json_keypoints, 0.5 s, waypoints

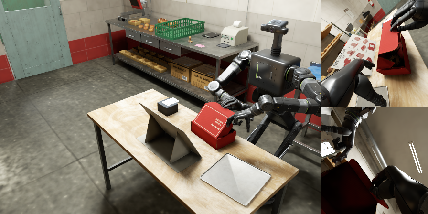R 475 18 1003, 96 -26 -9, 15 21 97, 0, tips 16 41 124, 21 55 126, 5 51 124, -12 46 119, -28 49 109. L 554 212 989, 17 -2 -99, -52 85 -11, 96, tips 15 11 123, 24 -104 125, 6 -104 125, -10 -40 66, -21 -39 60. Base. Camera 1600 1042 1879, -46 -73 -50, -84 55 -4
{"right": {"points": [359.5, 49.3, 1014.5, 473.3, 16.0, 993.7, 476.3, 20.2, 1013.0], "thumb": [16.4, 40.8, 124.1], "index": [21.0, 54.6, 126.2], "middle": [4.5, 51.0, 124.0], "ring": [-11.9, 46.1, 119.4], "little": [-27.8, 49.5, 108.9]}, "left": {"points": [533.6, 214.3, 1107.1, 523.8, 261.2, 982.7, 584.2, 163.0, 995.0], "thumb": [15.2, 10.9, 123.4], "index": [23.5, -104.1, 124.7], "middle": [6.5, -104.2, 125.4], "ring": [-9.9, -40.4, 66.1], "little": [-21.1, -38.7, 59.5]}, "base": [0.0, 0.0, 0.000]}

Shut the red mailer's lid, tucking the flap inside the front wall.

{"right": {"points": [361.7, 49.5, 1013.4, 475.1, 15.5, 991.3, 478.4, 19.9, 1011.0], "thumb": [16.3, 72.9, 107.0], "index": [18.9, 30.7, 114.2], "middle": [4.5, 47.0, 123.0], "ring": [-11.6, 46.2, 119.3], "little": [-27.8, 49.4, 108.9]}, "left": {"points": [598.3, 147.2, 1134.6, 615.1, 204.5, 1015.5, 635.1, 90.7, 1019.7], "thumb": [15.2, 11.0, 123.8], "index": [23.4, -103.5, 124.5], "middle": [6.4, -104.4, 125.3], "ring": [-9.9, -40.4, 65.5], "little": [-20.8, -38.6, 59.5]}, "base": [0.1, -0.1, 0.000]}
